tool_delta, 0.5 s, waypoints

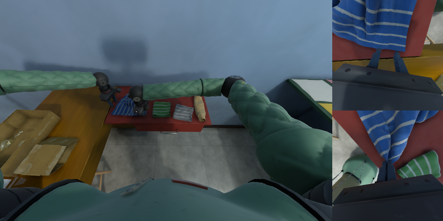R -154 623 457, 0 100 9, 36 -8 93, 2. L -383 611 542, 0 100 0, -31 0 -95, 36. Base. Head 0 52. Camera 1434, 0 79 61, 100 0 0

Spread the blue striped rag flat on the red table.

R500500500500500500498 L503537509501500485500 B500500500 E501500
